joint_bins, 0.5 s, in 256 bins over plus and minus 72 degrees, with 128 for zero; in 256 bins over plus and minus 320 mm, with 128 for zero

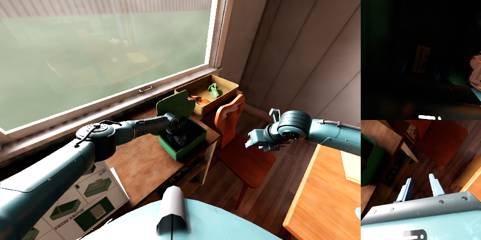R joints 62 77 -76 126 59 -71 59, 416 -323 182, 37 -4 -93, -10 -99 0, 43. L joints 69 0 -101 43 84 -53 -7, 573 -18 17, 15 -19 -97, -79 -61 0, 61. Torso joints 459. Base. Camera 113 -4 613, 74 -3 -67, -4 -100 0

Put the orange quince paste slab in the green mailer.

128 128 128 128 128 128 128 99 135 135 130 143 127 122 136 142 128 128 128 128
